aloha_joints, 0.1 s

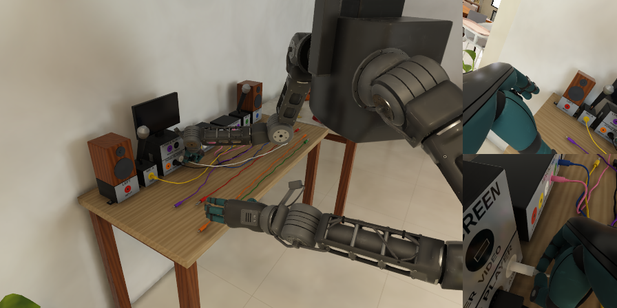R joints 3 15 10 83 -21 -84 137, 455 -534 28, 47 -19 -86, -68 -70 -21, 0, tips 16 35 106, 19 50 108, 7 45 63, -10 43 56. L joints -31 51 -15 134 62 -11 35, 347 101 246, 9 -89 -44, -99 -2 -15, 96, tips 15 12 123, 21 -106 124, 4 -106 125, -13 -107 122. Torso joints 491. Base. Camera 447 744 726, -14 -88 -46, -99 16 -1
[-0.536, 0.887, -0.262, 2.333, 1.074, -0.184, 0.604, 1.00, 0.015, 0.012, 0.123, 0.021, -0.106, 0.124, 0.004, -0.106, 0.125, -0.013, -0.107, 0.122, 0.047, 0.265, 0.169, 1.441, -0.358, -1.464, 2.399, 0.00, 0.016, 0.035, 0.106, 0.019, 0.050, 0.108, 0.007, 0.045, 0.063, -0.010, 0.043, 0.056, 0.491, 0.000, 0.000, 0.000]

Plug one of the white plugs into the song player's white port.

[-0.534, 0.886, -0.262, 2.332, 1.074, -0.185, 0.605, 1.00, 0.015, 0.012, 0.123, 0.021, -0.106, 0.124, 0.004, -0.106, 0.125, -0.013, -0.107, 0.122, 0.055, 0.268, 0.170, 1.436, -0.355, -1.465, 2.394, 0.00, 0.019, 0.042, 0.102, 0.021, 0.042, 0.102, 0.007, 0.045, 0.063, -0.010, 0.042, 0.056, 0.491, 0.000, 0.000, 0.000]
